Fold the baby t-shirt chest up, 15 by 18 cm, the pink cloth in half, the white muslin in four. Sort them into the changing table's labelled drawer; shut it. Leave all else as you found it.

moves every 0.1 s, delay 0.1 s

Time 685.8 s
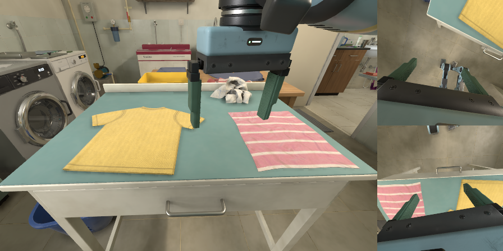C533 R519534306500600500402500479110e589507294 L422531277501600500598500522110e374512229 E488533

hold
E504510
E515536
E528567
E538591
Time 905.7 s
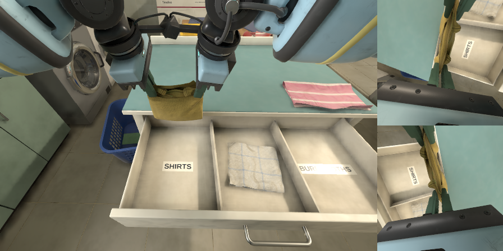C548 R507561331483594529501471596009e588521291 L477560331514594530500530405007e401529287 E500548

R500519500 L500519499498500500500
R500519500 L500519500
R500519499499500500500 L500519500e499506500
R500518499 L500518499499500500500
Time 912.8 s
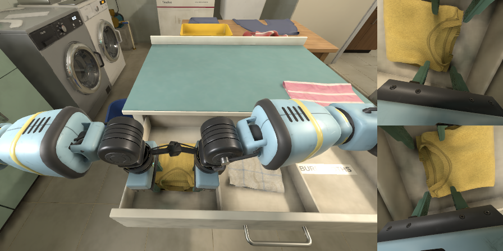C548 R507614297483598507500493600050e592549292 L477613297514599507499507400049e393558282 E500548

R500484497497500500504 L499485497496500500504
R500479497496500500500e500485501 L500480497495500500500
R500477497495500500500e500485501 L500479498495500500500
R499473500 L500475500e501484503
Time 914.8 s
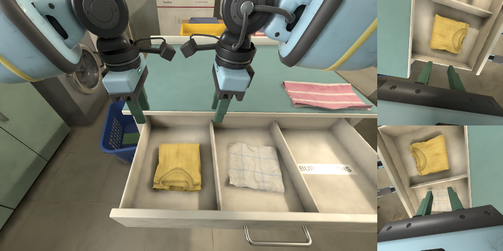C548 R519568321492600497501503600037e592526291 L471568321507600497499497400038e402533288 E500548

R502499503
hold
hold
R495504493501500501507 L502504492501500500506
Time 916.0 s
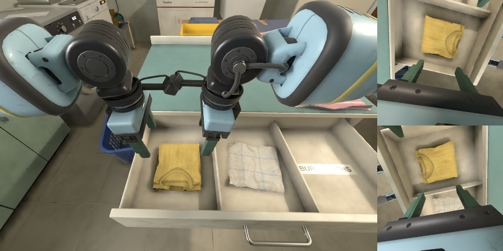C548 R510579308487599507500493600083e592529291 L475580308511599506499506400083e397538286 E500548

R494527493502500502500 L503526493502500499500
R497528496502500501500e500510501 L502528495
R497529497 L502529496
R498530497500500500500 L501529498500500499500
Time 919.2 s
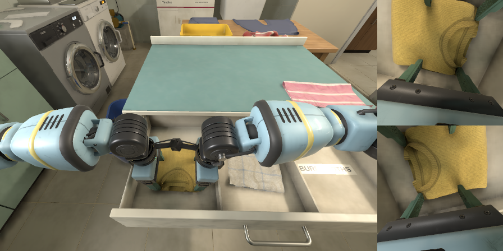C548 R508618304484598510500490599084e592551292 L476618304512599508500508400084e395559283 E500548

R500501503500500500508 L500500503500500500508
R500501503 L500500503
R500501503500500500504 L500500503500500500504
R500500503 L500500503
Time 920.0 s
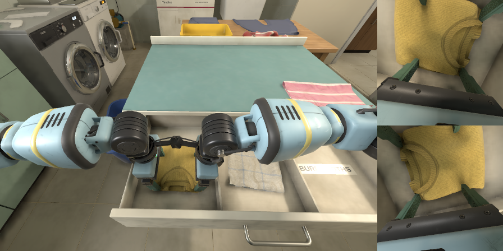C548 R508618306484598510500490599104e592550292 L476617306512599508500508400104e395559283 E500548

R500501502501500500505 L500501503500500500505
R500500502
R500501502 L500500502
R500501502
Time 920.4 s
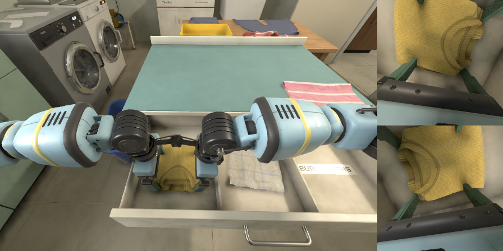C548 R508618307484598510500490599109e591550292 L476617307513599508500508400109e395559283 E500548

R500501501500500500500
hold
hold
R500493500e500492501 L500493500
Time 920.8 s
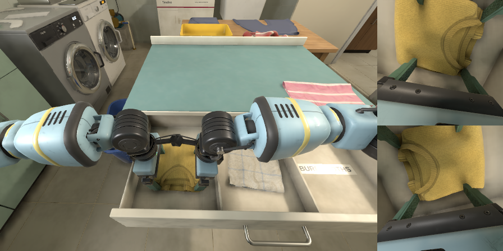C548 R508618307484598510500490600109e591551292 L476617307512599508500508400108e396558283 E500548

R500485500 L500486500
R500479500 L500480500
R500477501 L500477499500500500497
R500474501 L500475499
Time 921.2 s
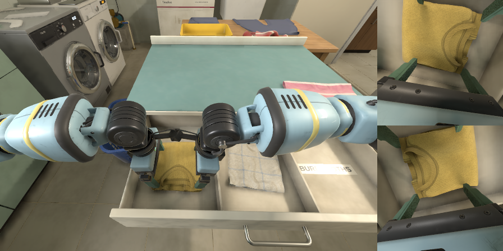C548 R508611307484598510500490599109e592546292 L476610307513599508500508400108e395556284 E500548

R500472500500500500496 L500474500e501482503
R500470500 L500471500e501481503
R501469500500500500493 L500470500500500500496
R502467500 L499469500
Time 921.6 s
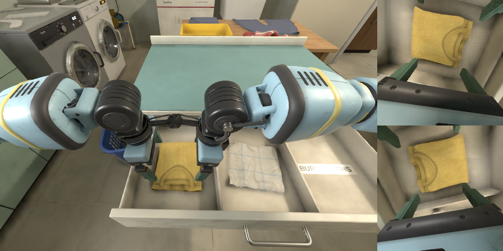C548 R508598307484598510500489599101e592540292 L476598307513599508500508400101e395549285 E500548

R503468500500500499487 L499469500500500501488
R504469499499500499500e500481498 L499469499499500501500
R504469499497500498479e499480498 L499470498498500501479
R507471498496500497500 L498471498497500502500
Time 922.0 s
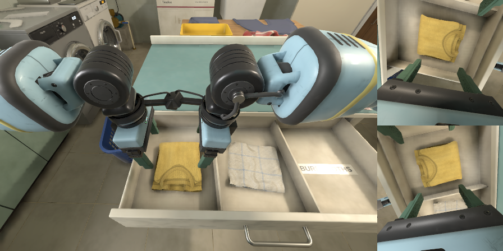C548 R510584307485598509500490600081e593532291 L476584307512599507500507400083e395542285 E500548

R509473496496500497476 L497473497497500502475
R511477496496500496500 L497476495497500502500
R511478496496500497484 L498477495497500502482
R510481496496501497500 L498480496497500502500
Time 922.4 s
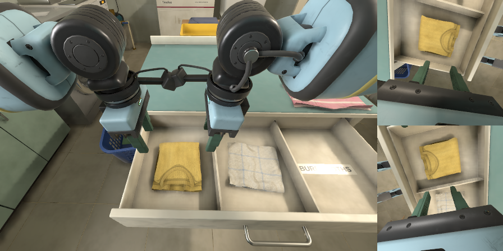C548 R514572305491600503500497600037e594525290 L475572305509600502499502400037e397535286 E500548

R509485496497501497500 L498484497497500502500
R505492497 L499491498
L500497499
hold
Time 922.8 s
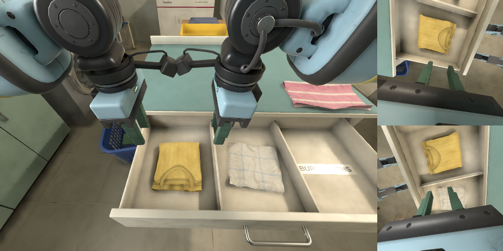C548 R517567304493600500501500600037e595523289 L474567304507600500499500400036e398532286 E500548

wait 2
B500498500
B501496500
B501493500
B502491500
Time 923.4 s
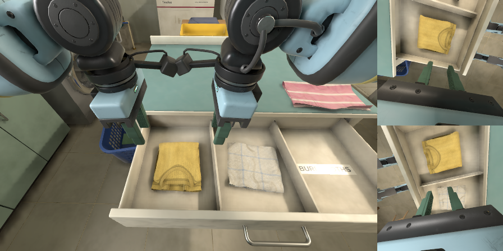C548 R517567304493600500501500600037e595523289 L474567304507600500499500400036e399532287 E500548

B502488500
B502485500
B503482500
B504480499
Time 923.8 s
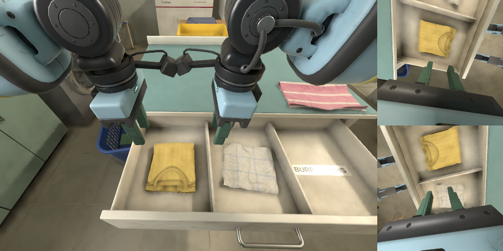C548 R517567304493600500501500600037e595523289 L474567304507600500499500400036e399532286 E500548

R500500501 B504478499
B504475500
B504473500
B505472500
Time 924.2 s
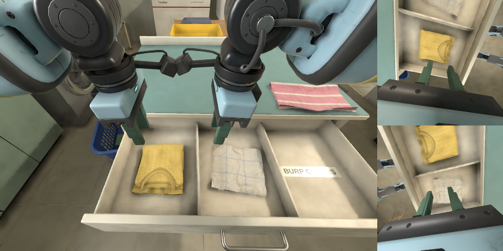C548 R517567304493600500501500600037e595523289 L474567304507600500499500400036e399532286 E500548

B506470499
B506468499
R501500500 B506466500
B506465500
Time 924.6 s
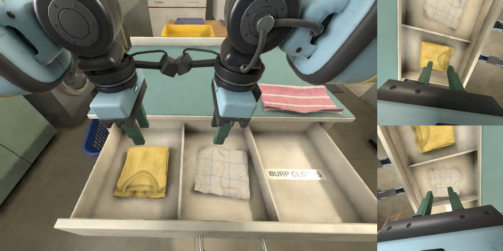C548 R517567304493600500501500600037e595523289 L474567304507600500499500400036e399532286 E500548

B506463500
B506462499
B506462499
B507462499
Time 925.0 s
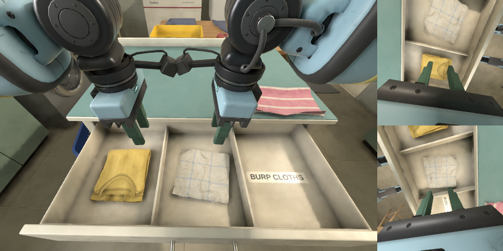C548 R517567304493600500501500600037e595523289 L474567304507600500499500400036e398532286 E500548

B507461500
B507461500
B507461500
B507461499
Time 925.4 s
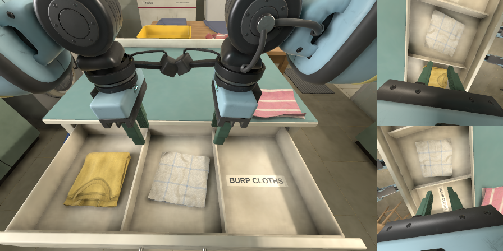C548 R517567304493600500501500600037e595523289 L474567304507600500499500400036e398532286 E500548

B506461499
B506461499
B506462500
B507463500
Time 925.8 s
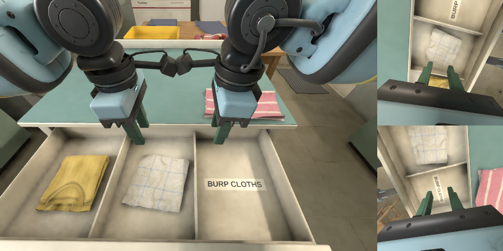C548 R517567304493600500501500600037e597523289 L474567304507600500499500400036e400532287 E500548

B507465500
B506466499
B505467499
B505469500
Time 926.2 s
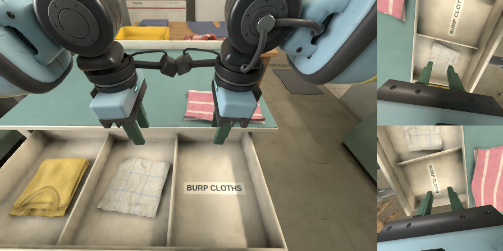C548 R517567304493600500501500600037e595523289 L474567304507600500499500400036e399532286 E500548

B505470500
B505472500
B505475499
B504477499
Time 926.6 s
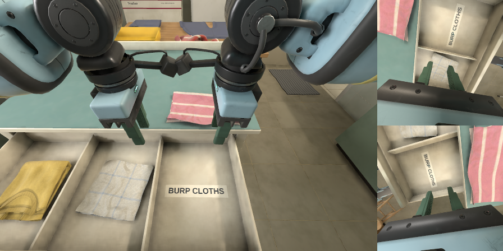C548 R517567304493600500501500600037e595523289 L474567304507600500499500400036e398532286 E500548

B503479500
B503481500
B503484500
B503487500
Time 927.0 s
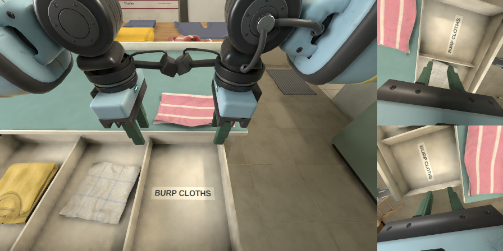C548 R517567304493600500501500600037e595523289 L474567304507600500499500400036e398532287 E500548

B502490500
B501492500
B501494500
hold
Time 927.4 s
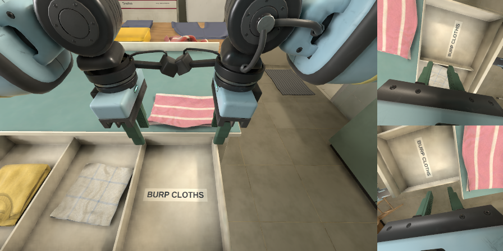C548 R517567304493600500501500600037e595523289 L474567304507600500499500400036e398532286 E500548

hold
hold
hold
L500500500
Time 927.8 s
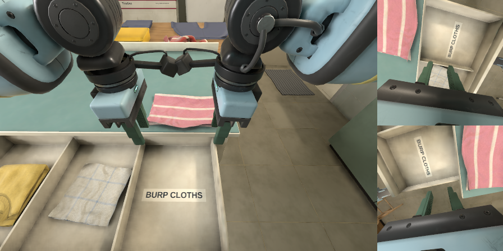C548 R517567304493600500501500600037e595523289 L474567304507600500499500400036e399532286 E500548

hold
hold
R501500508 L500500508
R501500517 L501500517
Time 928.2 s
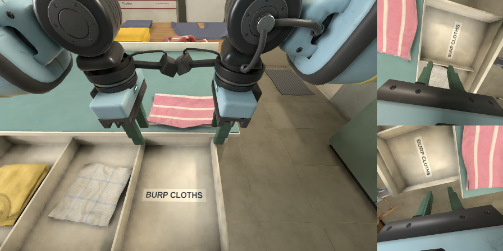C548 R517567304493600500501500600037e595523289 L474567304507600500499500400036e398532286 E500548

R502501523 L502501523
R502501525 L502501525
R502501526 L502501528500499501500
R502501528 L502501530
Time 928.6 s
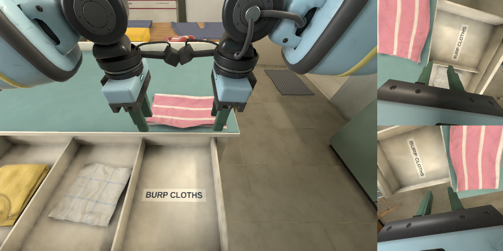C548 R518567316493600500501500600037e592524290 L475567316507600499500499400036e403533289 E500548

R503502531500499499500 L502502531
R503502532 L502503532501500500500
R502502532 L503503534e516498506
R502503532 L503503534501500501500e518497506
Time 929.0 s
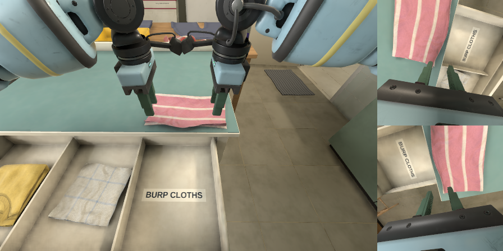C548 R519568328494600499500501600037e589525292 L476568328506600499500499400036e407534291 E500548

R503504532 L503504533e518497505
R503505531 L503505533
R502505530 L502505532501499501500
R502506529 L502506530
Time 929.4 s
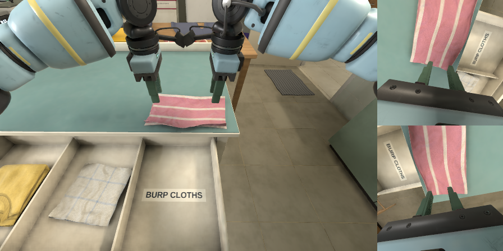C548 R520570342494600499500501600037e582527294 L477570343506600499500499400036e416533294 E500548

R502508527 L502509529500500500500
R502512525500500499500 L503512527
R502514522 L503513524500500500500
R501514520500500500500 L502513521
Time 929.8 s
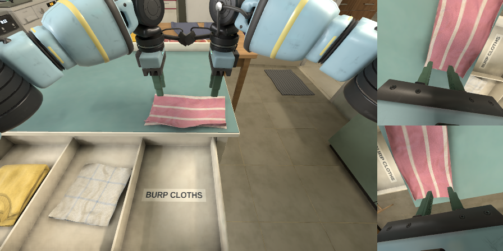C548 R521575354495600498500502600037e572530296 L478575356505600499501498400036e430534296 E500548

R501513517 L502512518
R501512514 L501510516500500500500
R501507509 L501506509
R500502503 L501502503
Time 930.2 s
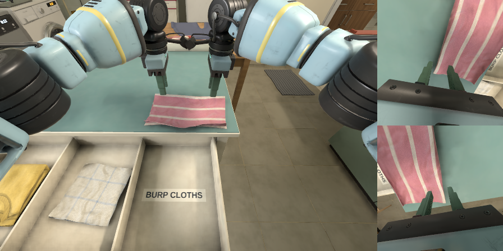C548 R521580360495600498500502600037e566532297 L478579362506600498500498400036e438535297 E500548

R500499500500500500500
hold
L500500500
hold
hold
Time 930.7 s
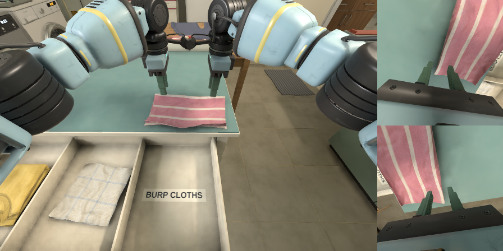C548 R521580360495600498500502600037e565532297 L478580363506600498500498400036e439535297 E500548

R499500500
hold
hold
R500499500
hold
